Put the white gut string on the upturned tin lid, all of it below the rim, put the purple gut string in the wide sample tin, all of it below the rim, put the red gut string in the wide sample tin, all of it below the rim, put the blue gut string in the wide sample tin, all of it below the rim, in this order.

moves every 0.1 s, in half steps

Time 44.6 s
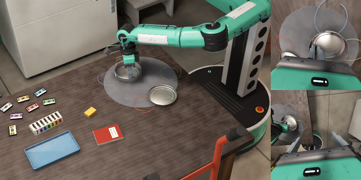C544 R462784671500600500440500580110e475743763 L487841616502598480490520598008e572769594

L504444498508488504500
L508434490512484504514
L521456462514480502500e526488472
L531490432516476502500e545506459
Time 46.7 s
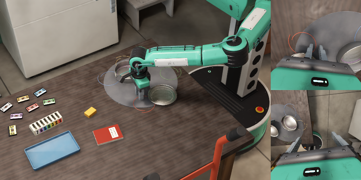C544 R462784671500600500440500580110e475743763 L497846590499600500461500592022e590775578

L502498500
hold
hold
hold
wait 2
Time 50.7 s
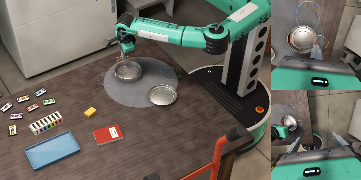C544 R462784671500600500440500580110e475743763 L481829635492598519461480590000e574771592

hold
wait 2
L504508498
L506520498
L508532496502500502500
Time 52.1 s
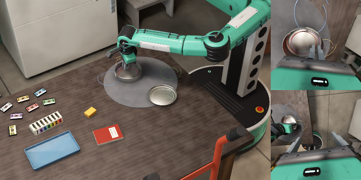C544 R462784671500600500440500580110e475743763 L482843634491598520462479590008e575780592

hold
hold
L502484498498500498500
L502468496496500498500
L496450486490498496500e488462510
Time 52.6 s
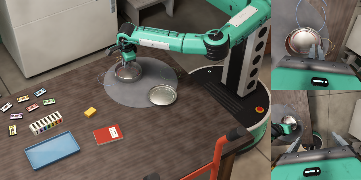C544 R462784671500600500440500580110e475743763 L482840634492598518461480590008e574778592

L488444472486498496514e478456518
L473460446486500494500e472470530
L461490421486500492500e463490543
L453508409484500492500e455498557
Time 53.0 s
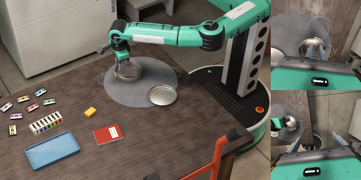C544 R462784671500600500440500580110e475743763 L475833621498600507460493591022e569771597

L457514417484500494500e455504563
L469526438488500498500
L483536460492500500500
L494540482
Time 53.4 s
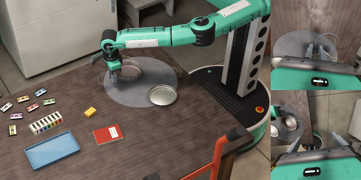C544 R462784671500600500440500580110e475743763 L469838610500600500460500592022e562773607

L500532494
L502518498
L504508498
hold
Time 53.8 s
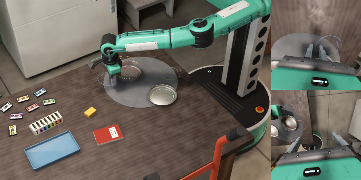C544 R462784671500600500440500580110e475743763 L468843609500600500460500592022e562776609

hold
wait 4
L506496500
hold
hold
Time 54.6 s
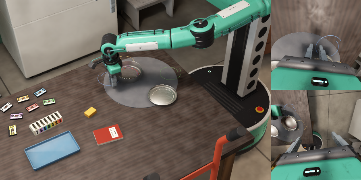C544 R462784671500600500440500580110e475743763 L468843609500600500460500592022e562776608

hold
L504502500
L504506502
L504508502502502500500
L504508500
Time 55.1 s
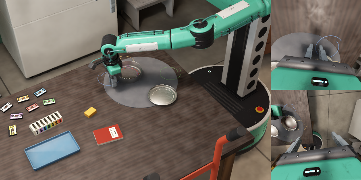C544 R462784671500600500440500580110e475743763 L468844609500600500460500592022e562777609

L504508500
L504506500
L504506500
L504498500
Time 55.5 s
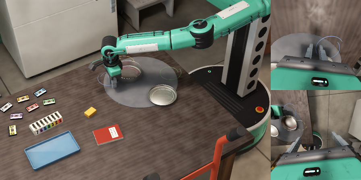C544 R462784671500600500440500580110e475743763 L468846609500600500461500592022e562778609

hold
hold
hold
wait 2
L504498500500500500478
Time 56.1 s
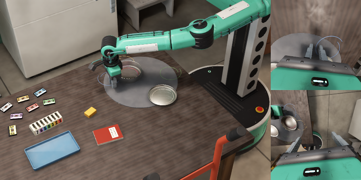C544 R462784671500600500440500580110e475743763 L468846609500600500461500592022e562778609

hold
hold
hold
L498494498500500502500
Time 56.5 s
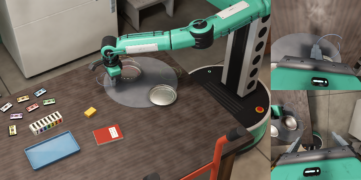C544 R462784671500600500440500580110e475743763 L468846609500600500461500592000e562778609

L490490490498500506500
L482484484498500510500
L480476484496500512500
L484458488
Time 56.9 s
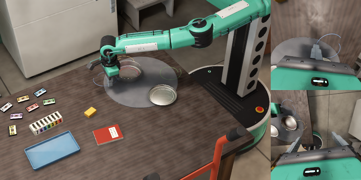C544 R462784671500600500440500580110e475743763 L464843606494600499461499592000e561777610

L494432492498500504500
L500426496
L502440498
L504464500
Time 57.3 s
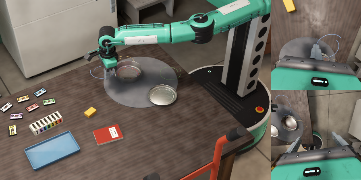C544 R462784671500600500440500580110e475743763 L463830605493600498461499592000e561770609

L504482500
hold
hold
hold
L518498506498500498500
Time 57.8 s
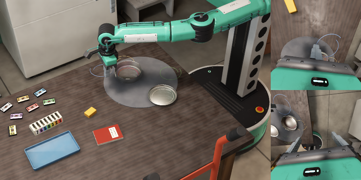C544 R462784671500600500440500580110e475743763 L463828605493600498461499592000e561769609

Re500500494 L538500515494500496500e518492472
L566498525490500490500e531484452
L587496535486500486500e541484447
L599496541484500484500e539482453
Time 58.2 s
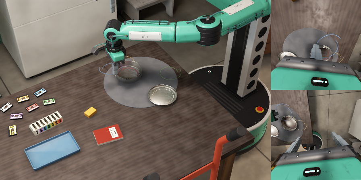C544 R462784671500600500440500580110e475743763 L474828610499600491461508592000e568766599

L597498541484498484500
L574496531488498488500
L548496519492500492500
L526498510
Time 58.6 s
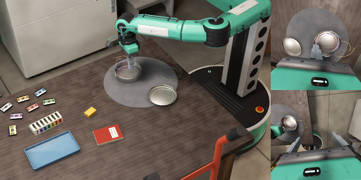C544 R462784671500600500440500580110e475743763 L490828616507598481461520590000e573763593

hold
L504498502
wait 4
L502498500
hold
L502498500
hold
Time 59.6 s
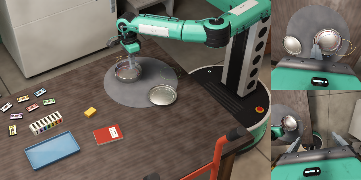C544 R462784671500600500440500580110e475743763 L491828617508598481462520590000e573763592

hold
L502508500
L500520500
L500534500500498498500
L502542500
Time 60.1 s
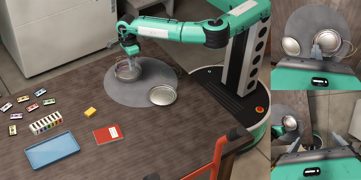C544 R462784671500600500440500580110e475743763 L490832617508598481461521590000e573766593

L502542498e490522510
L504538498
L504530500
L504526502500500500510
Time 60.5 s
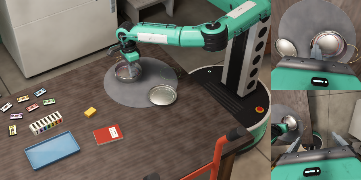C544 R462784671500600500440500580110e475742763 L490841617509598481461521590000e572770594

L502512500500500500509
hold
hold
hold
hold
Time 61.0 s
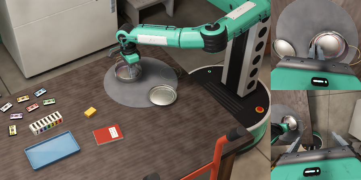C544 R462784671500600500440500580110e475742763 L490842617509598481461521590008e572771594

L502484502502500502500
L502468502504500504500
L502442502508500504500
Re500504494 L506422504512500506540e516468482
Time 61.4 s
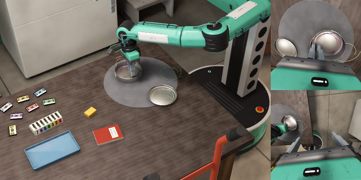C544 R462784671500600500440500580110e475742763 L490836617507598484461517590008e573768592

L514408506514500506540e524460476
L524404510516500508540e532460470
L528406510516500508540
L528414510514500506540
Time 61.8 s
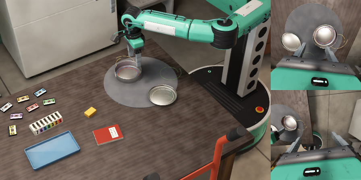C544 R462784671500600500440500580110e475743763 L494817619501600495460506592081e580759586

L522438508510500504529
L514460506506500502500
L508482502
hold
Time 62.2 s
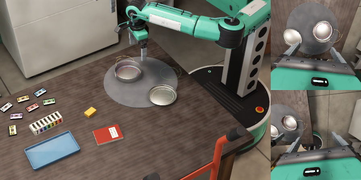C544 R462784671500600500440500580110e475743763 L497808620499600499460500592110e584756583

L502498500
hold
hold
hold
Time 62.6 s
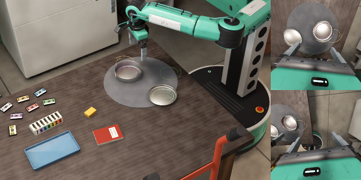C544 R462784671500600500440500580110e475743763 L497808620500600499460500592110e583756584

hold
hold
hold
hold
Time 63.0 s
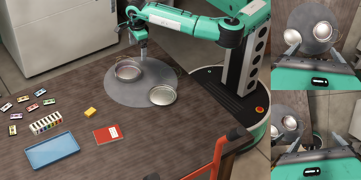C544 R462784671500600500440500580110e475743763 L497808620500600499460500592110e583756584

done
